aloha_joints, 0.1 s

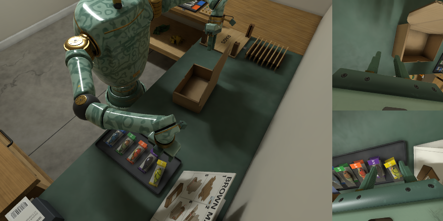R joints 101 38 -80 63 127 -123 -26, 629 -330 89, -2 -2 -100, 100 3 -2, 58. L joints 98 73 -70 120 131 -98 83, 467 280 144, 20 -33 -92, 6 -94 35, 35. Torso joints 237. Base. Camera 817 -555 817, -35 45 -82, 79 62 0
[1.705, 1.280, -1.226, 2.091, 2.284, -1.712, 1.443, 0.32, 1.762, 0.671, -1.397, 1.093, 2.211, -2.146, -0.450, 0.53, 0.237, 0.000, 0.000, 0.000]

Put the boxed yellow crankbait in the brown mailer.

[1.704, 1.280, -1.226, 2.091, 2.283, -1.712, 1.443, 0.32, 1.732, 0.660, -1.326, 0.959, 2.144, -2.143, -0.739, 0.53, 0.237, 0.000, 0.000, 0.000]
